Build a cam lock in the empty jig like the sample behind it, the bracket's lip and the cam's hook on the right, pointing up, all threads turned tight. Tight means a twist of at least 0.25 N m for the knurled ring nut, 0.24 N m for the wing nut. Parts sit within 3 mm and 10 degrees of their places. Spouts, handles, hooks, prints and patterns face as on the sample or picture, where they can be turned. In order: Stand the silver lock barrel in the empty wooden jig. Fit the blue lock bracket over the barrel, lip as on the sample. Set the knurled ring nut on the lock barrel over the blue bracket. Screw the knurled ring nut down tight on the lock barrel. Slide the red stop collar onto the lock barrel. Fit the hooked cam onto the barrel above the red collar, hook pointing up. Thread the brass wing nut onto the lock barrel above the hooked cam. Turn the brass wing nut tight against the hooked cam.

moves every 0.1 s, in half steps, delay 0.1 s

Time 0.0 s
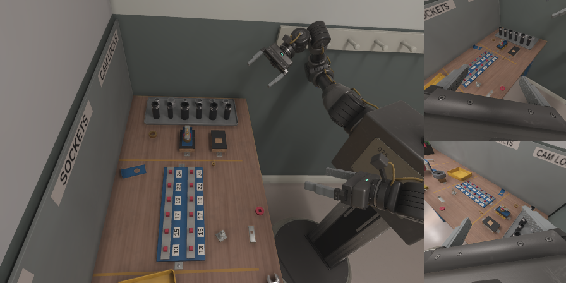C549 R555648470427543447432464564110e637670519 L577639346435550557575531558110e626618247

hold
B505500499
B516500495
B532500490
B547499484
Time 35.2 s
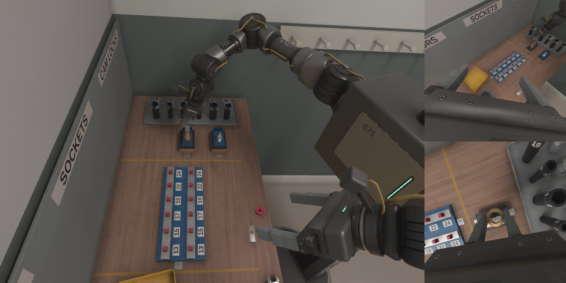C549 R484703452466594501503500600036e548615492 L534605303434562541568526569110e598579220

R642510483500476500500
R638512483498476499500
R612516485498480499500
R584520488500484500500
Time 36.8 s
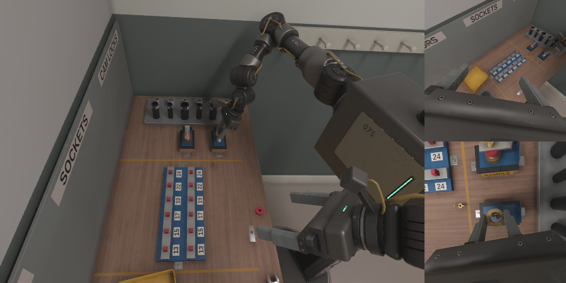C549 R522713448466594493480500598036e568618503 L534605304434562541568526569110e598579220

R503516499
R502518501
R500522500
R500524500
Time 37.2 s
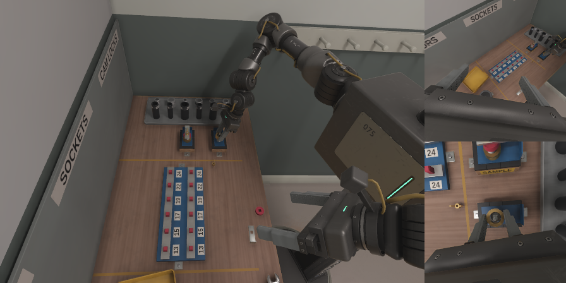C549 R522717448466594493480500598036e567618502 L534605304434562541568526569110e598579220

R500520500
R502514501
hold
hold
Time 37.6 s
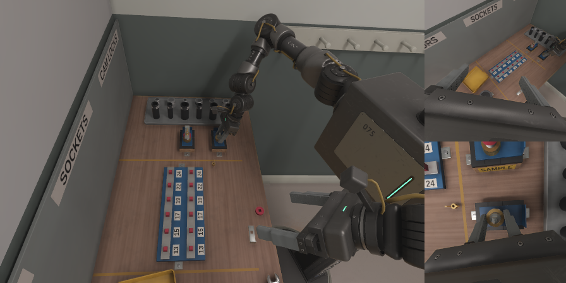C549 R522721447466594493480500598036e565619502 L534605304434562541568526569110e598579220

R500506500
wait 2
R500506500499500497510
R500506500499500497509
hold
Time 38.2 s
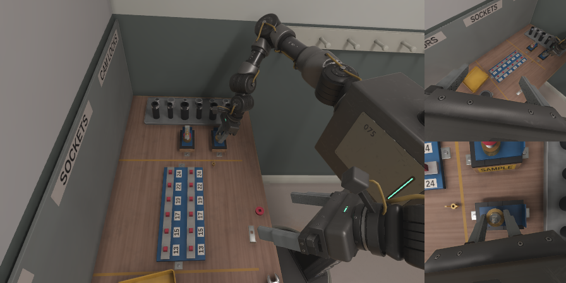C549 R522721448465594493480500598036e565619501 L535605303434562541568526569110e598579220

hold
R501500498502500494500
R502498497503500481500
R501496498505500470500
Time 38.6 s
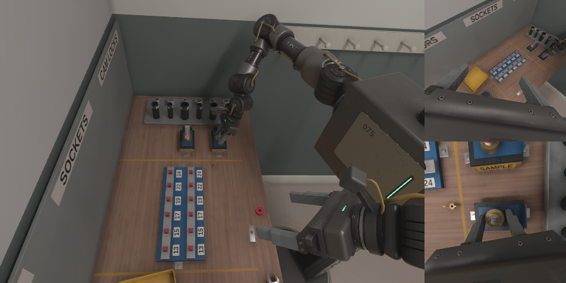C549 R522722448467594493480500598045e564619501 L534605304434562541568526569110e598579220

R502496501509500465500
R502496501509500465500
R502496501509500465500
R502496501507480471500
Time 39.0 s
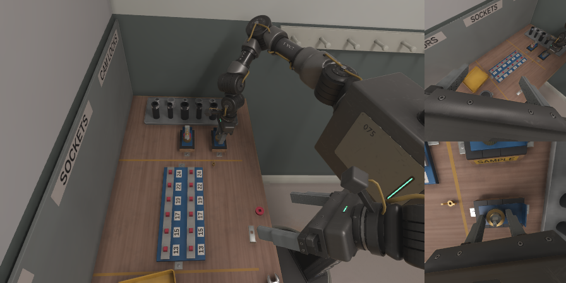C549 R523721447487599497480500598045e554619496 L534605303434562541568526569110e598579220

R502498501507442483500
R503500499503408495500
R503500499500394500500
R502500501500392500500
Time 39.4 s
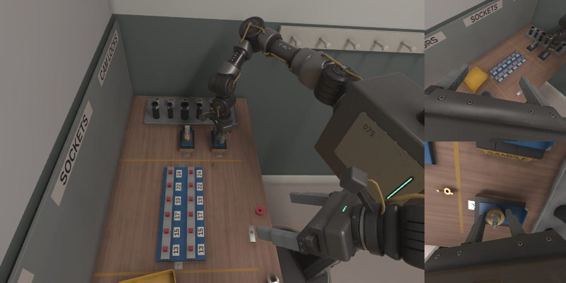C549 R523721448500600500451500587045e548619492 L534605303434562541568526569110e598579220

R500500500500392500500
R500500500500392500500
R498500499500392500500
R500500500500392500500
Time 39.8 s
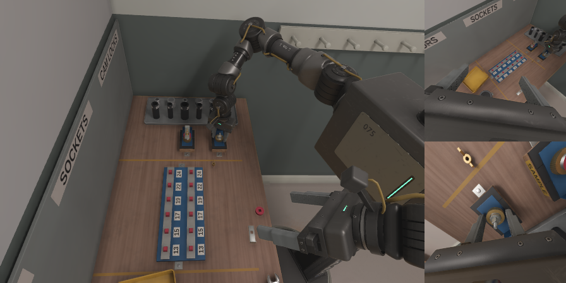C549 R523721448500600500406500535045e548619493 L534605304434562541568526569110e598579220

R500500500500392500500
R502500501500392500500
R500498500500392500500
R500498500500414500500e497496498
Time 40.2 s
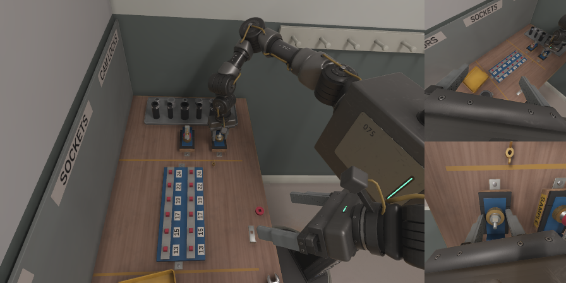C549 R523721448500600500406500466045e548620493 L534605304434562541568526569110e598579220

R500500500500450500500
hold
hold
R500500500500500500484
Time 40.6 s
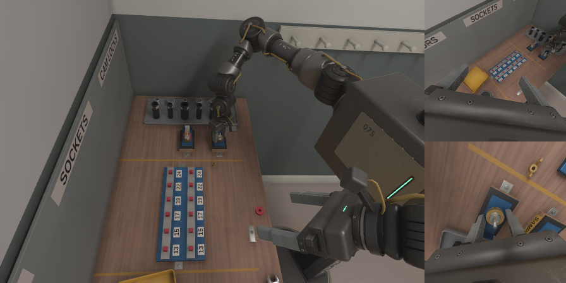C549 R523721448500600500426500433045e548619492 L534605304434562541568526569110e598579220

hold
hold
hold
hold
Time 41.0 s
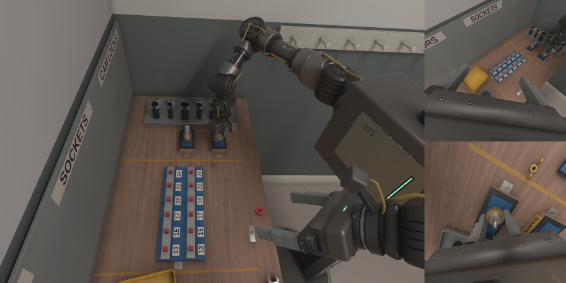C549 R523721448500600500426500433036e548619492 L534605304434562541568526569110e598579220

hold
R501498498500526500500
R501500498500570500490
R501500498500608500500
R501500498500626500500
